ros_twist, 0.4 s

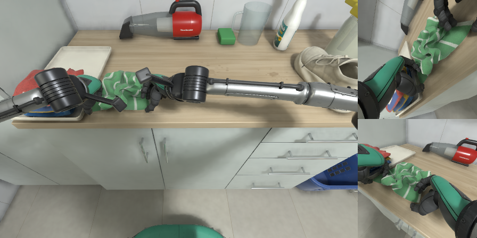R 493 99 903, -3 50 -86, 97 21 9, 37, tips 15 21 124, 24 73 125, 6 73 126, -10 40 66, -22 39 60. L 482 265 904, 11 36 -92, -99 5 -10, 35, tips 15 -22 124, 24 -72 125, 6 -72 125, -10 -40 66, -21 -39 59. Base. Head 0 46. Camera 131 0 1293, 60 0 -80, 0 -100 0

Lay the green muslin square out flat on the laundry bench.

right_twist: {linear: {x: 0.002, y: 0.001, z: -0.014}, angular: {x: 0.00, y: 0.00, z: 0.00}}
right_gripper: {position: 0.037}
right_thumb: {thumb_x: 0.000, thumb_y: 0.000, thumb_z: 0.000}
right_index: {index_x: 0.000, index_y: 0.000, index_z: 0.000}
right_middle: {middle_x: 0.000, middle_y: 0.000, middle_z: 0.000}
right_ring: {ring_x: 0.000, ring_y: 0.000, ring_z: 0.000}
right_little: {little_x: 0.000, little_y: 0.000, little_z: 0.000}
left_twist: {linear: {x: -0.001, y: 0.004, z: -0.020}, angular: {x: 0.00, y: 0.00, z: 0.00}}
left_gripper: {position: 0.035}
left_thumb: {thumb_x: 0.000, thumb_y: 0.000, thumb_z: 0.000}
left_index: {index_x: 0.000, index_y: 0.000, index_z: 0.000}
left_middle: {middle_x: 0.000, middle_y: 0.000, middle_z: 0.000}
left_ring: {ring_x: 0.000, ring_y: 0.000, ring_z: 0.000}
left_little: {little_x: 0.000, little_y: 0.000, little_z: 0.000}
cmd_vel: {linear: {x: 0.000, y: 0.000}, angular: {z: 0.000}}
head: {pan: 0.00, tilt: 0.00}
